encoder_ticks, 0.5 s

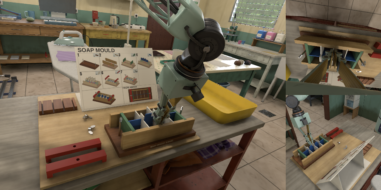R joints 27 58 63 19 69 54, 923 -335 110, 0 34 -94, -100 -1 0, 3. Torso joints 155. Camera 562 -785 484, 46 77 -45, 88 -46 13
2352,2712,2767,2265,2833,2665,3,155

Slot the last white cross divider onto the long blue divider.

2352,2717,2770,2266,2824,2662,0,155
